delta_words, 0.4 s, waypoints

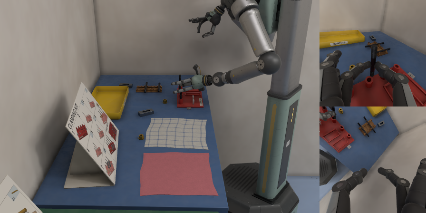R 244 542 2139, -59 80 7, -62 -51 60, 24, tips 0 -22 145, 23 103 129, 0 20 147, -23 100 131. L 109 755 1870, -81 28 51, 53 0 85, 5, tips 0 12 144, 23 -78 145, 0 -10 146, -23 -88 141. Base. Camera 1699, -1 43 90, 100 2 0

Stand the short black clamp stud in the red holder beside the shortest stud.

R right 0 tipaway 0 open 1t500500500i500500500m500500500r500503497 L right 1 down 7 near 6 tipleft 1 close 5t500480490m500530483r500498499 B500500500
